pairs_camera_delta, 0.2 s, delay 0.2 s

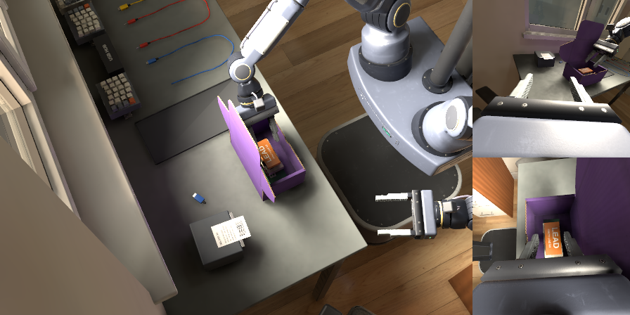R 81 -44 1477, 31 84 45, -90 42 -16, 51. L 355 141 1314, -98 4 20, 4 -93 37, 75. Base. Camera 1431, -4 -43 -90

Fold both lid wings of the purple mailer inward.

R: position x=-35 y=-82 z=-5 rotation rx=+0.5 ry=-0.1 rz=+0.1 grip=-26 | L: position x=-64 y=-6 z=+1 rotation rx=-5.9 ry=+13.8 rz=+9.3 grip=-50 | base forward=+0 left=+0 turn_left=+0.0
